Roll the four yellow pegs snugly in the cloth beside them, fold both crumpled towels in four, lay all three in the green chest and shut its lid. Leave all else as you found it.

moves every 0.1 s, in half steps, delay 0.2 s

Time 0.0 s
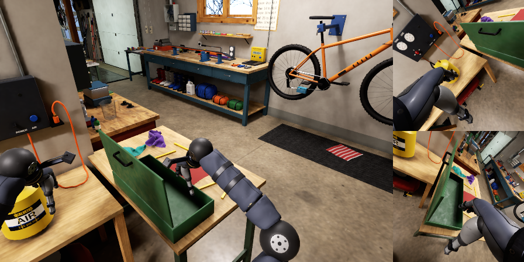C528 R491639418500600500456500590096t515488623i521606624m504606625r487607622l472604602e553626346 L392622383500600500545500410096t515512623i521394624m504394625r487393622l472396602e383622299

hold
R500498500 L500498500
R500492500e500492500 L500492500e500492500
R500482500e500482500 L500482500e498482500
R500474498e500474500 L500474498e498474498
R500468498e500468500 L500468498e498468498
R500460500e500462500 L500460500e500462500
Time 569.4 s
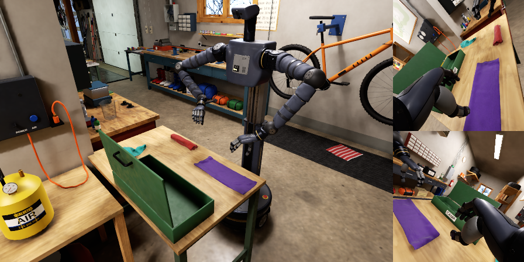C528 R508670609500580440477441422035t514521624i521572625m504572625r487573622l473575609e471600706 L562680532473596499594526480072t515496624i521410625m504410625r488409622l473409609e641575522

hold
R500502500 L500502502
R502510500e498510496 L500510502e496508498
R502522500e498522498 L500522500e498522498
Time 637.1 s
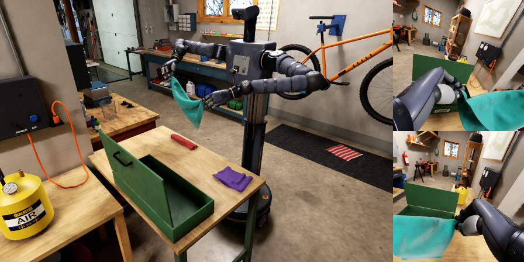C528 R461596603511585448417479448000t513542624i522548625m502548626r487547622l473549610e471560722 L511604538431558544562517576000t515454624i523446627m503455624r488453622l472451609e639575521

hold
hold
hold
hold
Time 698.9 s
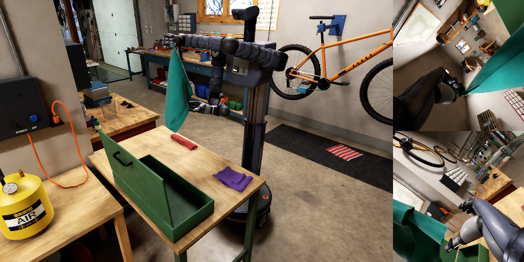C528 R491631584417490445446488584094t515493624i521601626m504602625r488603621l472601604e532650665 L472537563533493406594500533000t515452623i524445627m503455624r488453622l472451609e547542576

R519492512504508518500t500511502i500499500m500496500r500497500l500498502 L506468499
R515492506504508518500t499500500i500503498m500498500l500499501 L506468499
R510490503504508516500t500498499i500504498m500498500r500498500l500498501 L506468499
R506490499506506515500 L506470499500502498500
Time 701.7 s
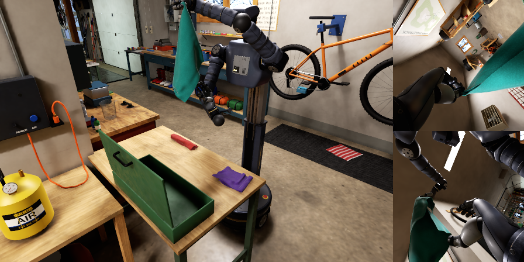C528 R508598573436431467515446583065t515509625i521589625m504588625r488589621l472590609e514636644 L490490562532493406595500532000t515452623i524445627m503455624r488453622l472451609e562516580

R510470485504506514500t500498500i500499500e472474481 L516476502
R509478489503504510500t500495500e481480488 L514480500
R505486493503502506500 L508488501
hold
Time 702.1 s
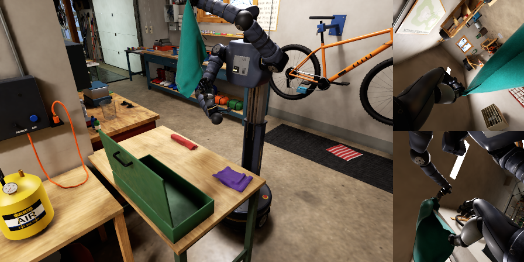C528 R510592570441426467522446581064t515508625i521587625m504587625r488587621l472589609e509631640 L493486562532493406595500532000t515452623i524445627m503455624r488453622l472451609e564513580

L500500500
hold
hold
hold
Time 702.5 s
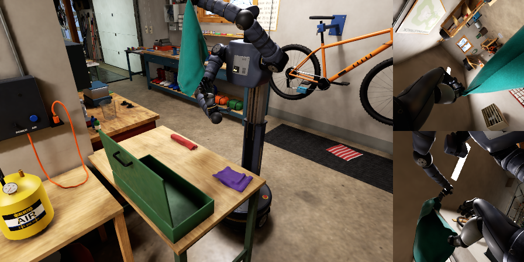C528 R510591570441426467523446581065t515507625i521587625m504587625r488587621l472589609e508631640 L493486562532493406595500532000t515452623i524445627m503455624r488453622l472451609e565513580

hold
hold
hold
hold
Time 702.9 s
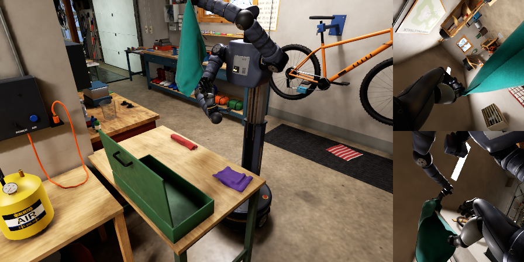C528 R510591570441426467523446581065t515507625i521587625m504587625r488587621l472589609e508631640 L493486562532493406595500532000t515452623i524445627m503455624r488453622l472451609e565513580

hold
hold
hold
hold
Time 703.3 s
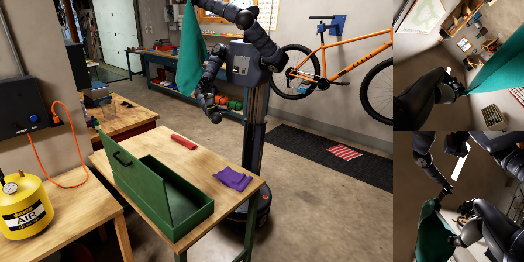C528 R510591570441426467523446581065t515507625i521587625m504587625r488587621l472589609e508631640 L493486562532493406595500532000t515452623i524445627m503455624r488453622l472451609e565513580

hold
hold
hold
hold
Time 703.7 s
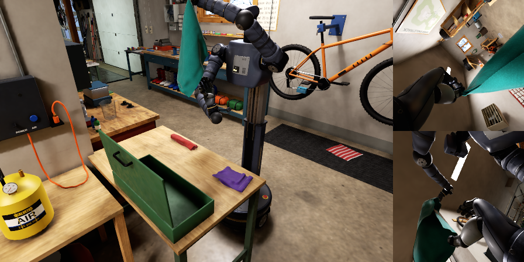C528 R510591570441426467523446581065t515507625i521587625m504587625r488587621l472589609e508631640 L493486562532493406595500532000t515452623i524445627m503455624r488453622l472451609e565513580

hold
hold
hold
hold
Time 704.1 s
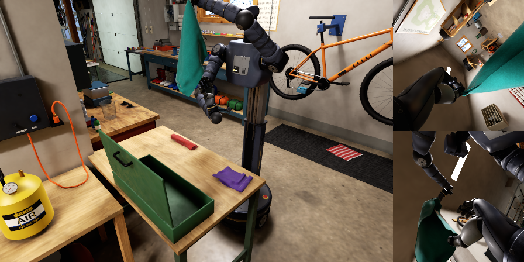C528 R510591570441426467523446581065t515507625i521587625m504587625r488587621l472589609e508631640 L493486562532493406595500532000t515452623i524445627m503455624r488453622l472451609e565513580

hold
hold
hold
hold
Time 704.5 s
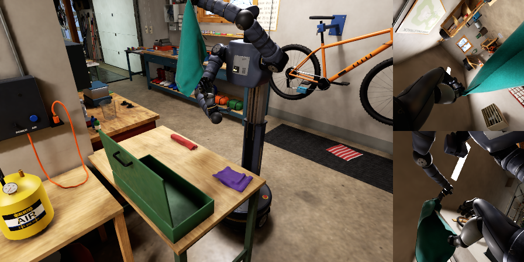C528 R510591570441426467523446581065t515507625i521587625m504587625r488587621l472589609e508631640 L493486562532493406595500532000t515452623i524445627m503455624r488453622l472451609e565513580

hold
hold
hold
hold
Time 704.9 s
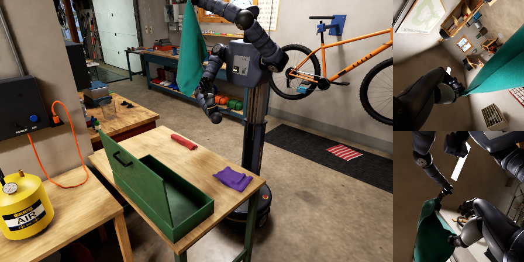C528 R510591570441426467523446581065t515507625i521587625m504587625r488587621l472589609e508631640 L493486562532493406595500532000t515452623i524445627m503455624r488453622l472451609e565513580

hold
hold
hold
hold
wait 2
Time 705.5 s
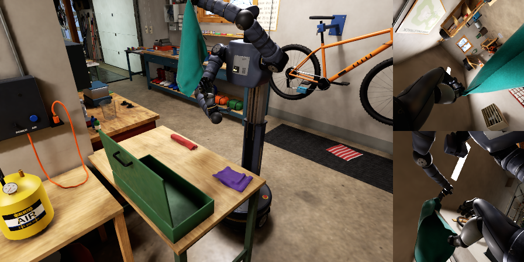C528 R510591570441426467523446581065t515507625i521587625m504587625r488587621l472589609e508631640 L493486562532493406595500532000t515452623i524445627m503455624r488453622l472451609e565513580

hold
hold
hold
hold
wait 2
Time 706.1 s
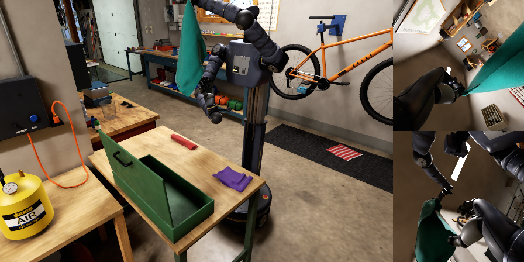C528 R510591570441426467523446581065t515507625i521587625m504587625r488587621l472589609e508631640 L493486562532493406595500532000t515452623i524445627m503455624r488453622l472451609e565513580

hold
hold
hold
hold
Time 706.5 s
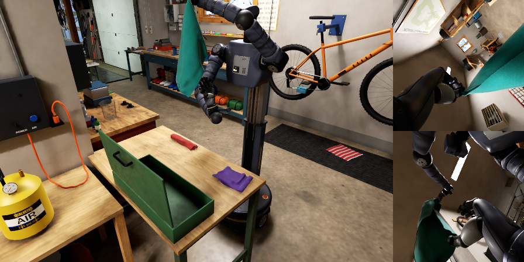C528 R510591570441426467523446581065t515507625i521587625m504587625r488587621l472589609e508631640 L493486562532493406595500532000t515452623i524445627m503455624r488453622l472451609e565513580

hold
R500496498
R500492498e491490495
R497486494e485484492
R493482493500500502500e485484490
R491478491e489486491
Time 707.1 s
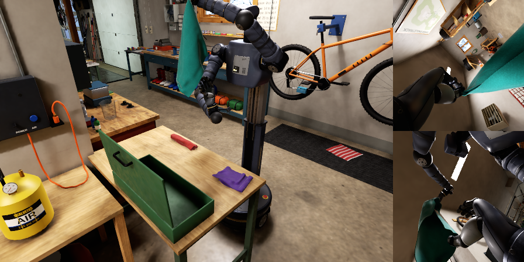C528 R510590569441426467523446581065t515507625i521587625m504587625r488587621l472589609e507629639 L493486562532493406595500532000t515452623i524445627m503455624r488453622l472451609e565513580

R491476489
R491476489
R491476489500502500500
R489476489
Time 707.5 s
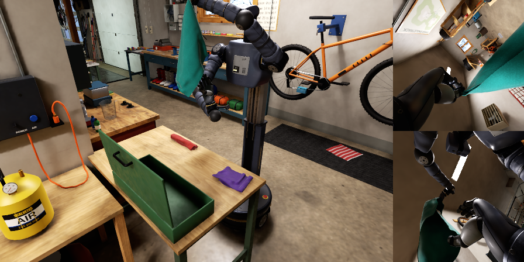C528 R508586567442426467523446581065t515507625i521587625m504587625r488587621l472589609e505626637 L493486562532493406595500532000t515452623i524445627m503455624r488453622l472451609e565513580

R489478491e485482492
R487478491
R485478492
R485480492
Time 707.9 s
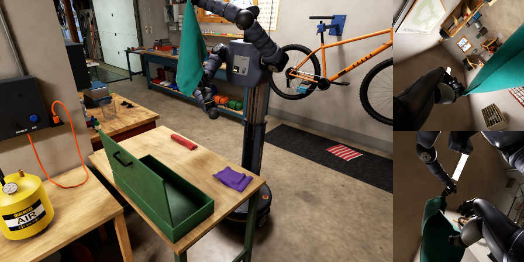C528 R505581565442426467524446581065t515507625i521587625m504587625r488587621l472589609e502623635 L493486562532493406595500532000t515452623i524445627m503455624r488453622l472451609e565513580

R485480492
R485480492
R485484494
R489488495
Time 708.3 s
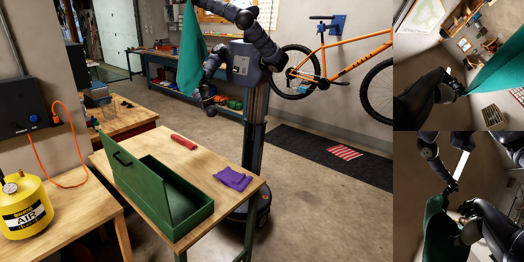C528 R502576563442426467524446581065t515507625i521587625m504587625r488587621l472589609e501620634 L493486562532493406595500532000t515452623i524445627m503455624r488453622l472451609e565513580

R494492497
hold
hold
R500500500
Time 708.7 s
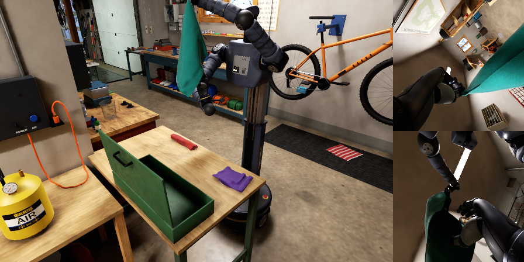C528 R500574562442426467524446581065t515507625i521587625m504587625r488587621l472589609e500619634 L493486562532493406595500532000t515452623i524445627m503455624r488453622l472451609e565513580

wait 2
R498502502t500504500i500495500m500495500r499495500l500493501
R496504502502498500500e503510508
R496502502t500504500i500495500m500495500r500495500l500494500
Rt500504500i500495500m500495500r500495500l500496500
Ri500495500m500495500r500495500l500496500
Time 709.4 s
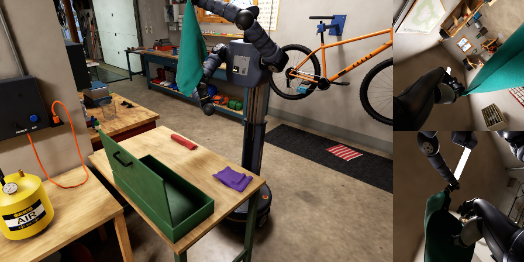C528 R499574562442426466523445580057t515510625i521582625m504582625r487582621l473582609e501620635 L493486562532493406595500532000t515452623i524445627m503455624r488453622l472451609e565513580

Rt500504500i500495500m500495500r500495500l500495500
Rt500504500i500495500m500495500r500495500
Rt500504500i500495500m500495500r500495500l500496500
Rt500504500i500495500m500495500r500495500l500495500
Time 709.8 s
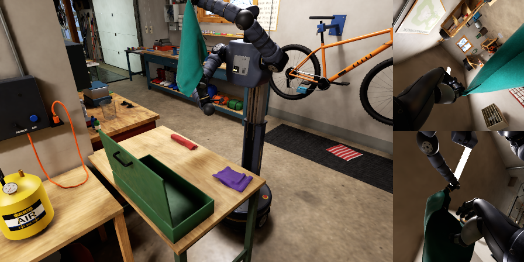C528 R499574562442426466523445580048t515514625i521577625m504577625r487577621l473577609e500620635 L493486562532493406595500532000t515452623i524445627m503455624r488453622l472451609e565513580

Rt500505500i500495500m500495500r500495500
Rt500505500i500495500m500495500r500495500l500495500
Rt500505500i500495500m500495500r500495500l500495500
Rt500505500i500495500m500495500r500495500l500495500
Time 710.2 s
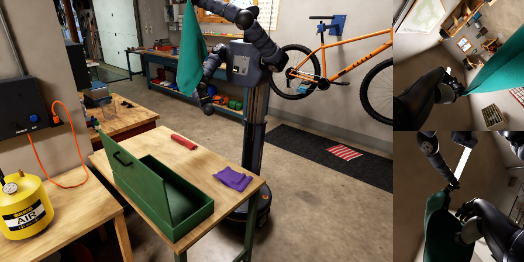C528 R499574562442426466523445580034t515520625i521569625m504570625r487570621l472571609e500620635 L493486562532493406595500532000t515452623i524445627m503455624r488453622l472451609e565513580

Rt500505500i500495500m500495500r500496500l500495500
Rt500506500i500495500m500495500r500495500l500495500
Rt500506500i500495500m500495500r500495500l500495500
Rt500506500i500495500m500495500r500495500l500494500
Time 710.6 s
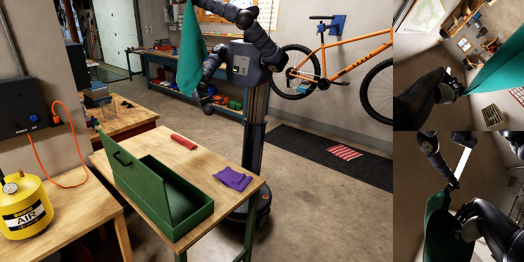C528 R499574562442426466523445580024t515525625i521564626m504564625r487565621l472566609e500620635 L493486562532493406595500532000t515452623i524445627m503455624r488453622l472451609e565513580

Rt500506500i500494500m500495500r500495500l500494500
Rt500506500i500494500m500495500r500495500l500494500
Rt500506500i500494500m500495500r500495500l500494500
Rt499506500i500494500m500495500r500495500l500494500
